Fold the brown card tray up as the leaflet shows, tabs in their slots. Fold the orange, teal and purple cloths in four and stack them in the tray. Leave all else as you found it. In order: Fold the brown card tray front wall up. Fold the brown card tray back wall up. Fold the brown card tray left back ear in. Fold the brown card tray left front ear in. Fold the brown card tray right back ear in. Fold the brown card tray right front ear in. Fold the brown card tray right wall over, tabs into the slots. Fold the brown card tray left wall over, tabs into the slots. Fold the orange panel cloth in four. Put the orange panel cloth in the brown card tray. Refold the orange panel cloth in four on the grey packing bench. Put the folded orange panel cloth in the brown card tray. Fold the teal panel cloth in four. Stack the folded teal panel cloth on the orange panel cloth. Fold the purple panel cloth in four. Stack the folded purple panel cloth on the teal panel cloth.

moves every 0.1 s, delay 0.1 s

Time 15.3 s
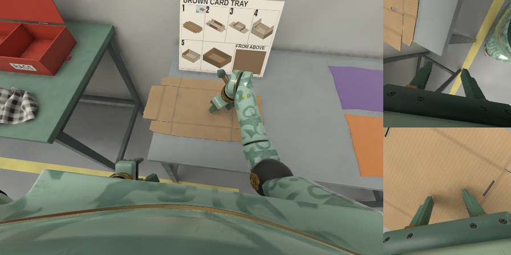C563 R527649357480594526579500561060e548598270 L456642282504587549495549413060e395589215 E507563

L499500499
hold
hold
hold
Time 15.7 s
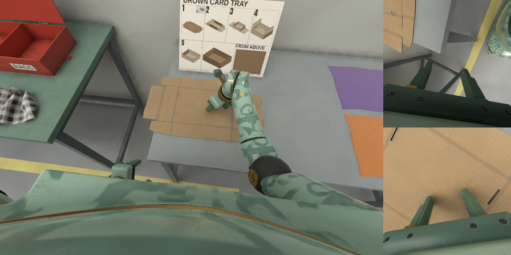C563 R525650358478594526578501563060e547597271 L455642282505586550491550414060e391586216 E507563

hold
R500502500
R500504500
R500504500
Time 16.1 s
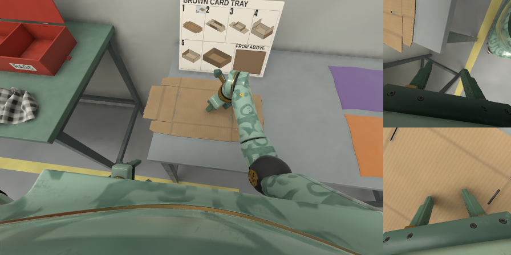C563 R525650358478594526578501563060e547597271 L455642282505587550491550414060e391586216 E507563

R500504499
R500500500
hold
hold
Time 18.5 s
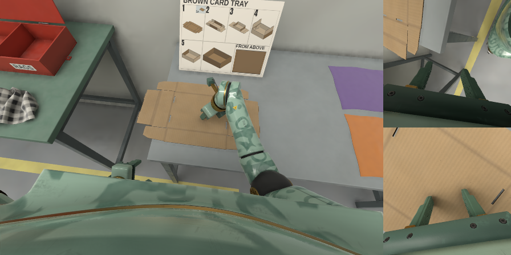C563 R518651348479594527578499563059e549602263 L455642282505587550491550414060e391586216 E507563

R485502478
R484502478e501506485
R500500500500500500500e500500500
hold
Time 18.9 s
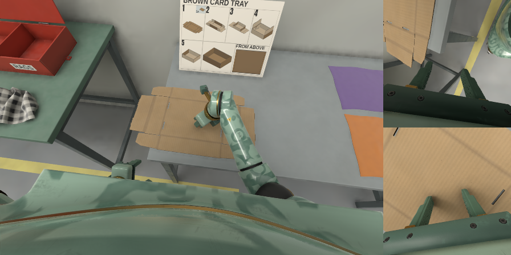C563 R512651340479594527578499563060e550605257 L455642282505586550491550414060e392586216 E507563

hold
hold
hold
hold
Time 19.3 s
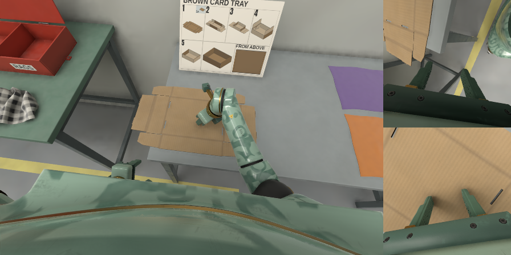C563 R515651343479594527578499563060e550604258 L455642282505586550491550414060e392586216 E507563

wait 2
R499501499
R498501498
R497502496
R496502495
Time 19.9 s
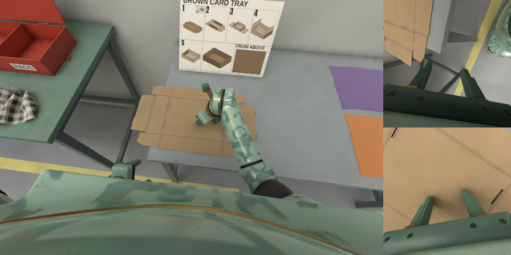C563 R514651342479594527578499563060e549604258 L455642282505587550491550414060e391586216 E507563

R500500500
hold
hold
hold
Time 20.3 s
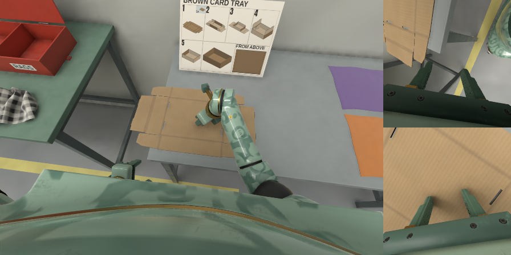C563 R514651342479594527578500563060e549604258 L455642282505587550491550414060e392586216 E507563

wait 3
R500501500500500501500
R499501499
R498501497e505501500
R497501495
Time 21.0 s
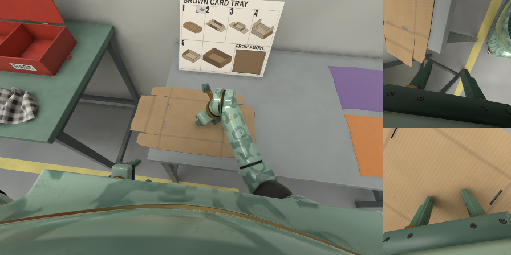C563 R514651342478594527578500563060e549605258 L455642282505586550491550414060e391586216 E507563

R497501494
R495501493
R494501493
R494501492e502501497
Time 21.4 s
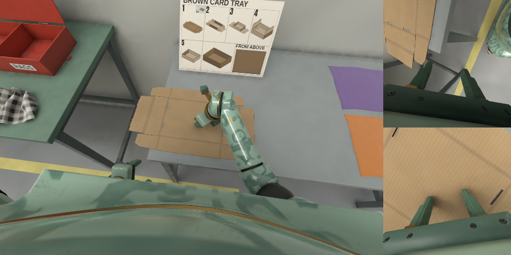C563 R512651340479594527578500563060e550605256 L455642282505587550491550414060e391586216 E507563

R493501491e505502497
R493501489
R492501488
R490501487e502502494
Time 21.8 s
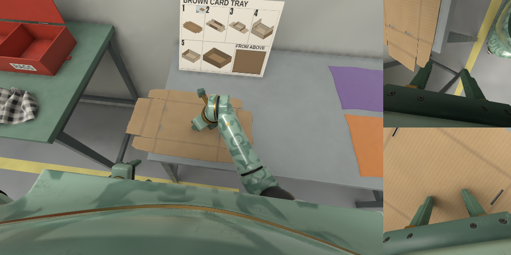C563 R510651336479594527578500562060e551606254 L455642282505587550491550414060e391586216 E507563

R489501487e503502495
R490501486499499500500e500502493
R490501485e501502493
R489501485e501502493
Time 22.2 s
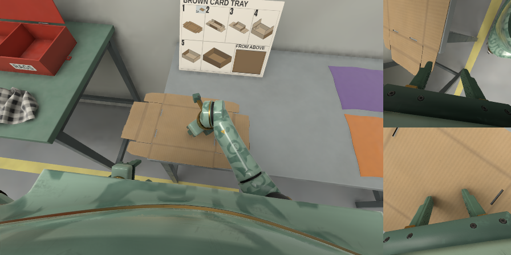C563 R506651330479594527578500563060e551607251 L455642282505587550491550414060e391586216 E507563

R489501485e500502492
R489501484e502502493
R489501484e501502493
R489500485e499502492
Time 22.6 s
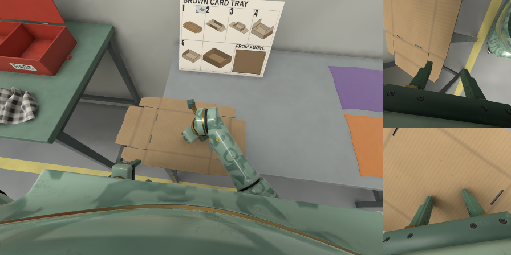C563 R501651324479594527578499563060e552608248 L455642282505587550491550414060e392586216 E507563

R489500485e501501495
R489500486e501501495
R490500487e499501494
R491500487e500501495
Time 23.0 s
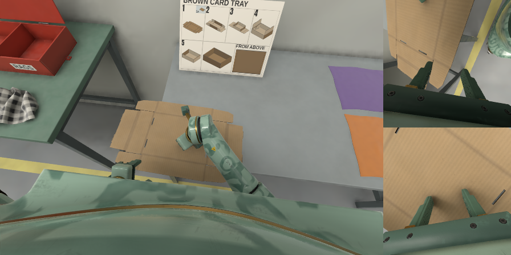C563 R497651318479594527578499563060e552609245 L455642282505587550491550414060e392586216 E507563

R492500488e502501497
R492500489e500501496
R493500491e498500495
R494500492e498500495
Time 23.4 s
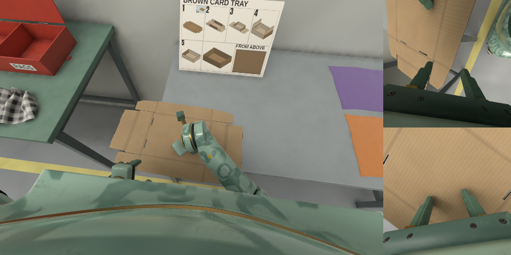C563 R493651313479594527578499563060e552609243 L455642282505587550491550414060e391586216 E507563

R495500493e499500496
R495500494e501501499
R496500495e503500501
R498500496e503500501
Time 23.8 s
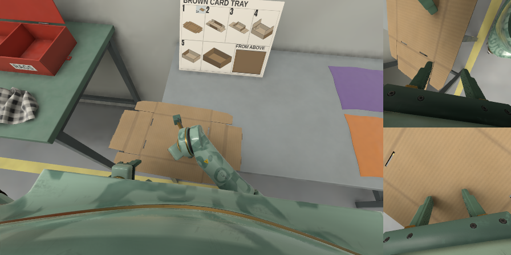C563 R490651310479594527578500563060e551609242 L455642282505587550491550414060e392586216 E507563

R498500496
hold
hold
hold
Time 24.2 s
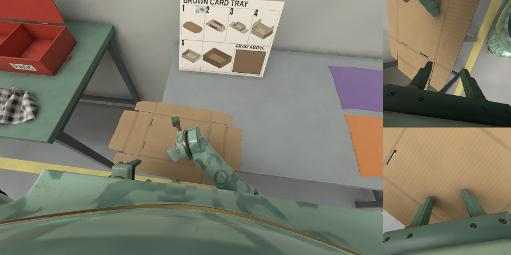C563 R490651308479594527578500563060e552609242 L455642282505587550491550414060e392586216 E507563

R502493501
R505485503
R506482504e500500503
R506482504e497500500
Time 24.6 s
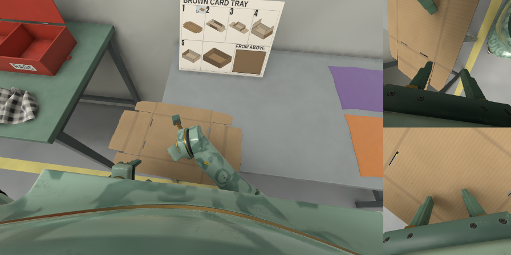C563 R491648309479594527578500563060e553609243 L455642282505587550491550414060e392586216 E507563

R505483504
R505483504
R506483504e501499505
R506484503
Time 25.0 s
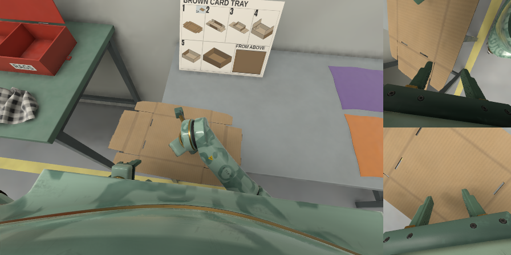C563 R493640310478594527578500563060e553609244 L455642282505586550491550414060e392586216 E507563

R503490501
hold
hold
hold
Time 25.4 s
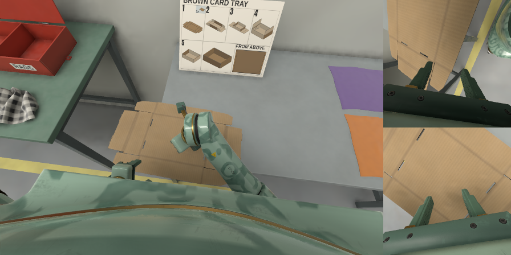C563 R495636311478594527578500563060e553609245 L455642282505587550491550414060e392586216 E507563

R500499500
R501499502502499500500
R501500505504498499500
R501500508506496497500
R501499511509494496500
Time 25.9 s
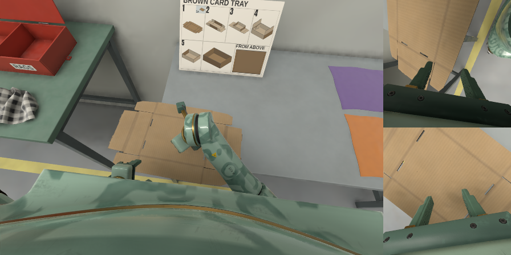C563 R495636312479593529577498564060e553609245 L455642282505587550491550414060e391586216 E507563

R502499513512492495500
R502498516515490494500e501501494
R501496519518488492500e500501493
R499493520520486491500e502502494
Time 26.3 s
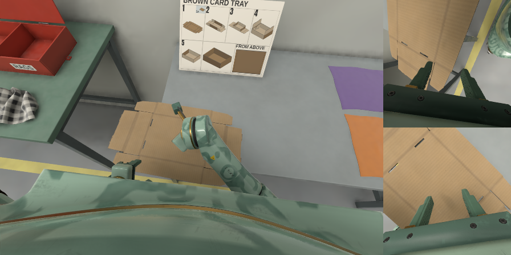C563 R495635318482589542568480571060e554609245 L455642282505587550491550414060e392586216 E507563

R497490520522484490500e503502494
R495486520525483488500e504501493
R491482519527481486500e504501492
R486479515528479485500e504502492
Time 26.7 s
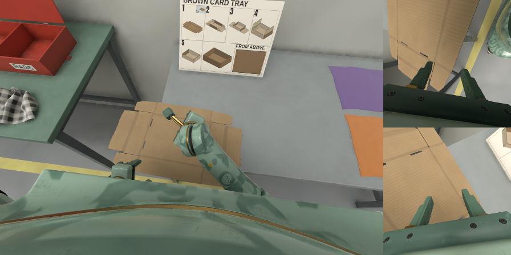C563 R494631327482574565545447572060e555609242 L455642282505587550491550414060e391586216 E507563

R482475511530478484500e505502492
R477472506532476483500e505501491
R472470499534475482500e505501490
R467469490536474481500e506502490
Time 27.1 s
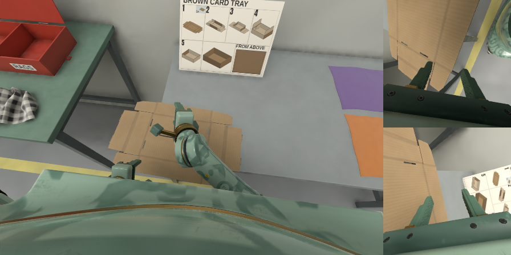C563 R486621332472546584506413549060e556610239 L455642282505587550491550414060e392586216 E507563

R463469482537474480500e506501492
R461468476539473480500e506501495
R462467474542473479500e507500501
R465467475546474478500e507499509
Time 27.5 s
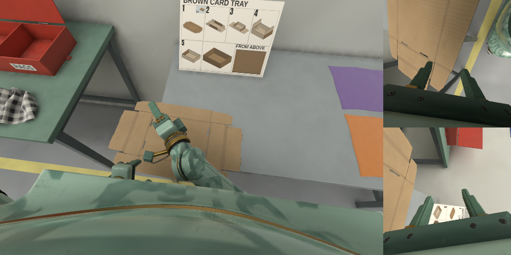C563 R471607326447510584468406491060e559610236 L455642282505587550491550414060e392586216 E507563

R468470476549475478500e507498518
R472479477550475476500e507497524
R476491476549475474500e507495527
R481504475548475473500
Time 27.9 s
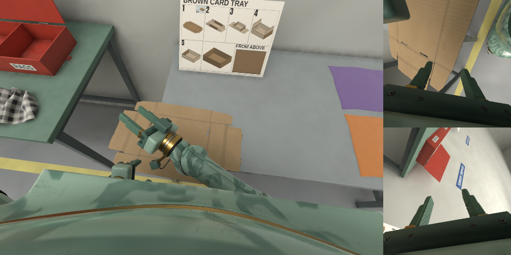C563 R457595315418483555458453423060e562610243 L455642282505586550491550414060e392586216 E507563

R487518475547475473500e507492528
R496530479545475472500e506492526
R505540484542475470500e506491527
R515547491539475469500e507489527
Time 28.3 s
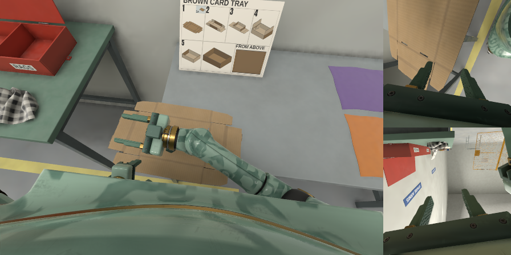C563 R451602305401498513487530405060e564607255 L455642282505587550491550414060e392586216 E507563

R523548497538475469500e506489525
R530546501538475470500e505490521
R535543503538474471500e505491517
R538537504538473472500e505493512
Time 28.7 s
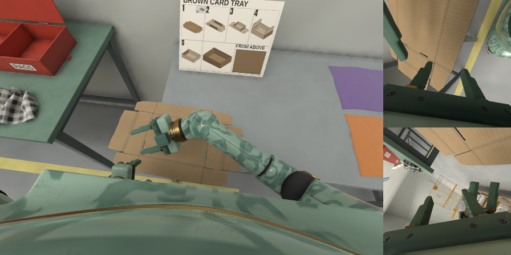C563 R460622303410543489541571442060e567603264 L455642282505587550491550414060e392586216 E507563

R539530506538472473500e504495508
R538522509537472475500e503497505
R536514513534474476500e503498503
R534508515530477477500e502499502
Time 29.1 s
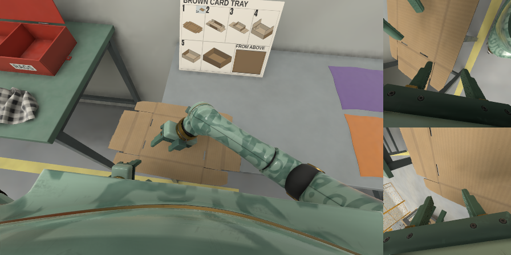C563 R476636306439579494579561508060e569601267 L455642282505587550491550414060e392586216 E507563

R531503515526480479500e502500501
R527499515521483482500e501500500
R523496514517486484500e501499500
R519495512514489487500e501499500
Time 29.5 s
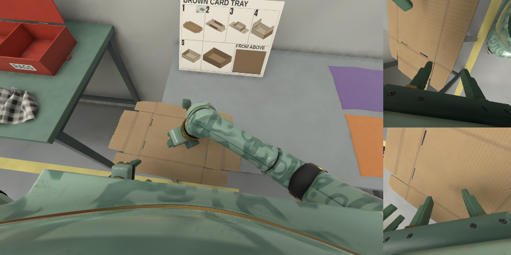C563 R489638312465593514583523550060e570600268 L455642282505587550491550414060e391586216 E507563

R514496509511492490500e501500500
R509497506507495493500e500501500
R504498503
hold
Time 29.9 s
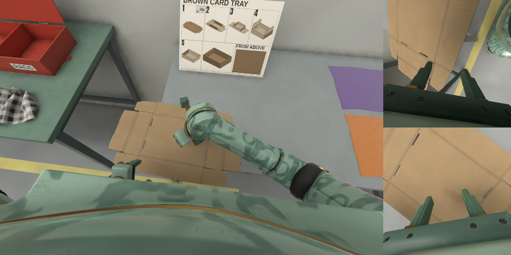C563 R496636316478594526578501563060e571600268 L455642282505587550491550414060e391586216 E507563

R500499500
hold
hold
R500506500
R500513499500500499500
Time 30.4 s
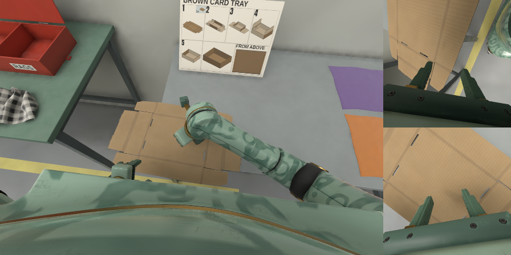C563 R496636317478594527578500563060e571600268 L455642282505587550491550414060e392586216 E507563

R501515499
R500514500
R500515500
R500515499
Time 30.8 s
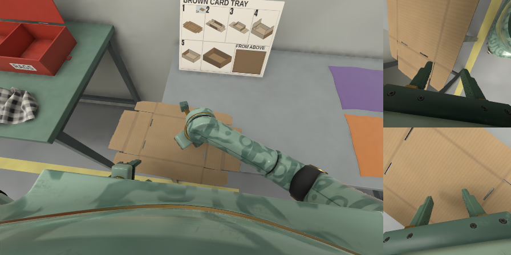C563 R496643316479594526578500563060e571601267 L455642282505587550491550414060e391586216 E507563

R501514499
R501513500
R500508499
R500502499
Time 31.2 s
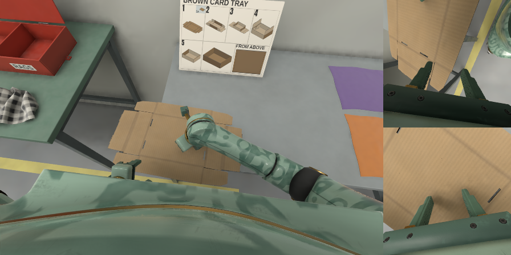C563 R496649316479594526578500563060e571602265 L455642282505587550491550414060e391586216 E507563

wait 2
R500500500
R500501500
R500503500
R500503500
